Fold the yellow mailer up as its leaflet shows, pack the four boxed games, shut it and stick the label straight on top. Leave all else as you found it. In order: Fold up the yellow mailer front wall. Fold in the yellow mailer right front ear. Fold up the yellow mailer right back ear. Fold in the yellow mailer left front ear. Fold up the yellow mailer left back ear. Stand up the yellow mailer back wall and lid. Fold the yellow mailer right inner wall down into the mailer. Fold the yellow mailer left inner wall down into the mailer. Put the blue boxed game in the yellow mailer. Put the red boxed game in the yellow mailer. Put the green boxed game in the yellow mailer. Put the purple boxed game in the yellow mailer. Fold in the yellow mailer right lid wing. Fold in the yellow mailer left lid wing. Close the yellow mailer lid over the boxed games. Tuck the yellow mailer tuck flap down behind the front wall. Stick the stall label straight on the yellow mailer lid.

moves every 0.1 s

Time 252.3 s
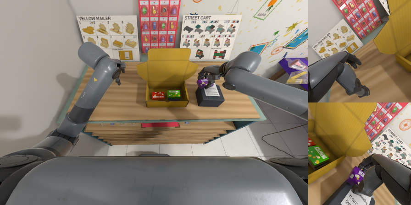C558 R569605347500600501476499597045t517514624i526577625m506576625r485576621e628552250 L454600353500600500501500400073t516498624i528409625m506409625r483409621e412603268 E500558

R438502484499508500500e488537529
R433501496499507500500
R431500500499506500500
R432500500500506500500
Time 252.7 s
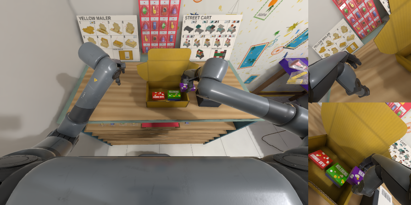C558 R545605342500600500486500599045t517514624i526577625m506576625r485576621e619570267 L454600353500600500502500400073t516498624i528409625m506409625r483409621e412603267 E500558

R433500499500506500500
R434500499500506500500e448522549
R441501499500505500500e452514540
R451501499501504500500e457509530
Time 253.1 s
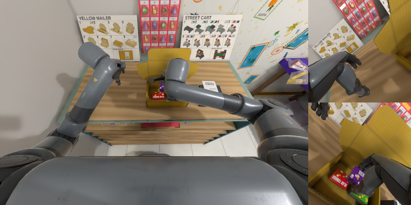C558 R513606342500600499496501600045t517514624i526577625m506576625r485576621e598580288 L454600353500600500502500400073t516498624i528409625m506409625r483409621e412603268 E500558

R470500499
R490499499500501500500
hold
R501500500
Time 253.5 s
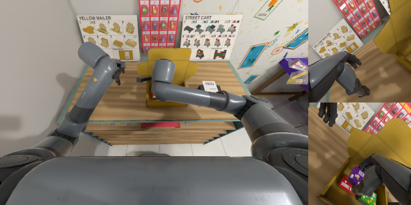C558 R505605342500600500499500600045t517514624i526577625m506576625r485576621e591581292 L454600353500600500501500400073t516498624i528409625m506409625r483409621e412603268 E500558

R500501500
R500512501
R500526501
R500531501
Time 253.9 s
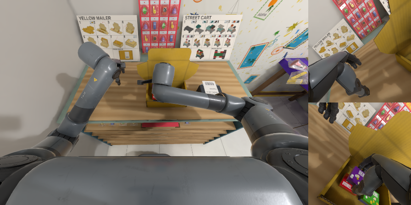C558 R505611342500600499499501600045t517514624i526577625m506576625r485576621e591583291 L454600353500600500501500400073t516498624i528409625m506409625r483409621e412603268 E500558

R500529500
R500524500
R500518500t500509499i500495499m500497499
R500511499t500504500i500498500m500499500r500499500
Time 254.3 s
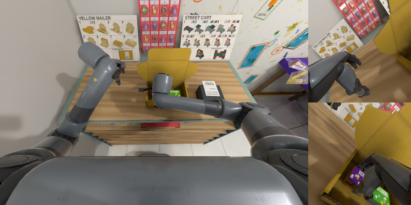C558 R505622342500600499499501600045t517514624i526577625m506576624r485576621e591587288 L454600353500600500501500400073t516498624i528409625m506409625r483409621e412603268 E500558

Rt500499500i500501500m500501500r500501500
Rt500499500
Rt500498500i500502500m500502500r500502500
Rt500498500i500502500m500502500r500503500
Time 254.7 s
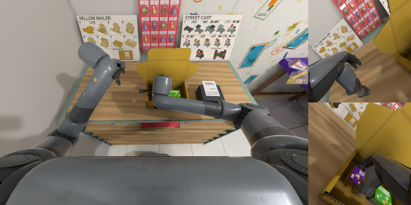C558 R505623342500600500499500600048t516513624i526578625m506578625r485577621e591587288 L454600353500600500501500400073t516498624i528409625m506409625r483409621e412603268 E500558

Rt500496500i500505500m500505500r500506500
Rt500495500i501506500m500507500r499508500
Rt500497500
Rr500503500
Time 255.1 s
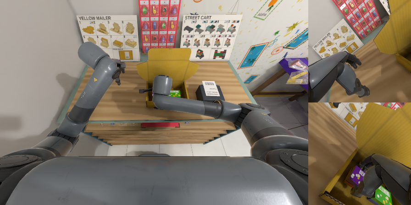C558 R505623342500600500499500600060t516508624i527584625m506585625r484585621e591587288 L454600353500600500501500400073t516498624i528409625m506409625r483409621e412603268 E500558

hold
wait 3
R500499500
R500488500e501494504
R500474500e501489508
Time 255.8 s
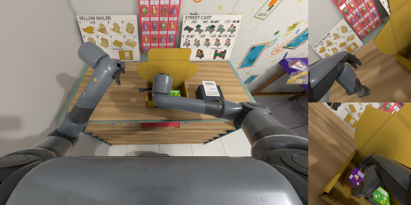C558 R505619342500600500499500600061t516508624i527585625m506586625r484586621e591586288 L454600353500600500501500400073t516498624i528409625m506409625r483409621e412603268 E500558

R504460501e502486509
R510452500t501499500i500502500m500501500r500501500e505485508
R529462500500500500500t501494500i501506500m500506500r499506500e521486495
R551480500t500494500e540487476
